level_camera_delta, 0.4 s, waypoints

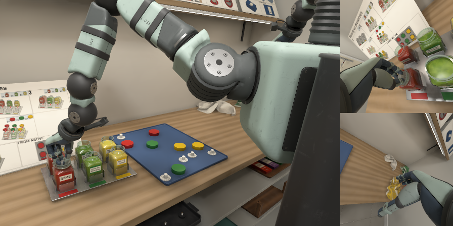R 398 89 908, 0 100 0, -4 0 100, 81, tips 13 -10 103, 18 89 104, 3 90 105, -11 90 102. L -289 389 616, 0 100 -1, 92 0 -40, 4, tips 13 -31 104, 20 -50 105, 5 -46 105, -9 -36 47. Base. Camera 485, 2 33 94, 100 -7 0

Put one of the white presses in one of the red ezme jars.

R499500500 L500498500500500500496t500497499i500502499m500501499r500500500 B500500500
